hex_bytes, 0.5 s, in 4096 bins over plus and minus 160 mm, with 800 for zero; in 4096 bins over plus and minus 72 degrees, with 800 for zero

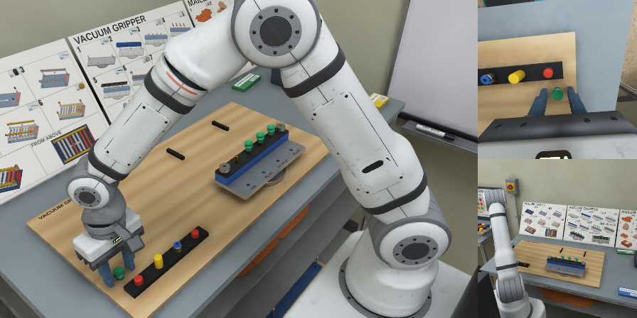R -221 649 509, 0 100 1, -63 1 -77, 38. Base. Camera 680, 0 60 80, 100 -1 0

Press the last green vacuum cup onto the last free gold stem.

8007FF805800800800FFF800800800
